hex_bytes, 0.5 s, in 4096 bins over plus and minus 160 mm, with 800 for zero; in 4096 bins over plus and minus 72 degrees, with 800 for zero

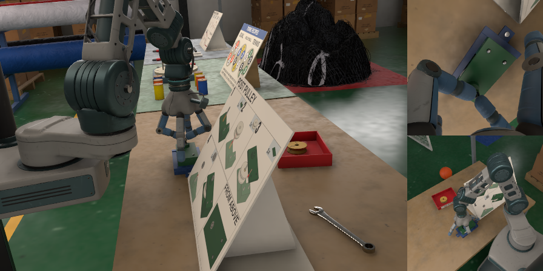R -84 417 1073, 0 100 -1, -100 0 6, 5, tips 0 -11 127, 107 0 151, 0 12 127, -107 0 151. Base. Camera 471, -3 35 94, 100 8 0

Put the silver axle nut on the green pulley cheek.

7C48128008037FC7E3FFF8008008007BD80082480080080082B800816800800800
